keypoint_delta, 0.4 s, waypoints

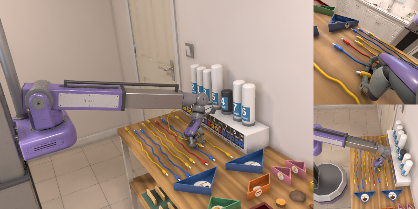R 121 771 1285, 24 96 -16, -81 11 -58, 0, tips 18 36 104, 23 58 104, 7 31 72, -8 28 66, -17 31 57. Base. Camera 767, -4 38 92, 99 11 0

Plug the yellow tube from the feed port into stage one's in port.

R500489500t503513491i498488493m500501498r500500498l500500501 B500500500
